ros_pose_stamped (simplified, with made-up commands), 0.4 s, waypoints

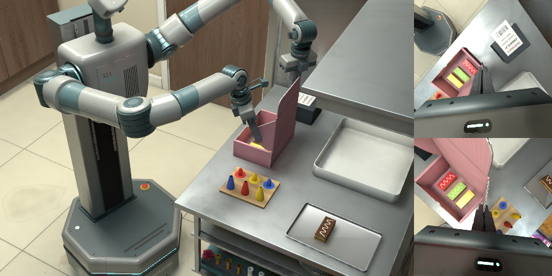R 620 212 988, 22 28 -93, 79 -62 0, 2. L 555 474 1026, -9 3 -100, 33 94 0, 2. Base. Camera 1463 -842 2040, -56 54 -62, 69 72 0
right_pose: {position: {x: 0.6196, y: 0.2118, z: 0.9877}, orientation: {x: -0.884, y: -0.431, z: -0.162, w: 0.079}}
right_gripper: {position: 0.0022}
left_pose: {position: {x: 0.5554, y: 0.4738, z: 1.0256}, orientation: {x: -0.166, y: -0.985, z: -0.009, w: 0.049}}
left_gripper: {position: 0.0019}
base: {forward: 0.0000, left: 0.0000, turn_left: 0.000}

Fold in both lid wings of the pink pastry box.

right_pose: {position: {x: 0.5886, y: 0.2385, z: 0.9783}, orientation: {x: -0.956, y: -0.142, z: -0.253, w: 0.035}}
right_gripper: {position: 0.0025}
left_pose: {position: {x: 0.5384, y: 0.4425, z: 1.0170}, orientation: {x: 0.143, y: -0.989, z: -0.002, w: -0.021}}
left_gripper: {position: 0.0029}
base: {forward: 0.0000, left: -0.0001, turn_left: 0.000}
